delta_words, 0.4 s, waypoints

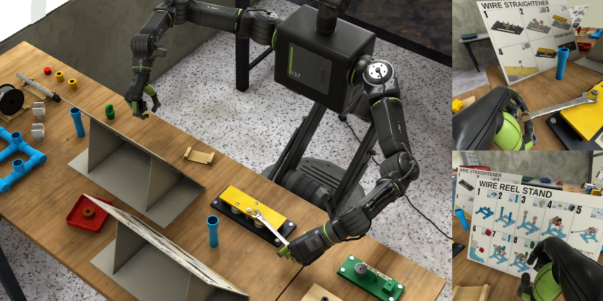R -257 1351 1410, 39 86 -34, -63 -1 -78, 8, tips 18 31 107, 18 63 108, 7 44 74, -10 40 66, -22 39 59. L 146 1458 982, -35 85 38, 78 5 62, 5, tips 18 -33 106, 19 -61 108, 6 -46 63, -10 -44 55, -22 -42 50. Base. Camera 1497, -1 73 68, 100 2 0

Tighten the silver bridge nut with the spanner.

R right 0 close 1t499501499i501499500m500500500l500499499 L right 33 up 3 away 29 ccw 16 close 5t500495498i501510494m500500500r500500500l500500500 B500500500
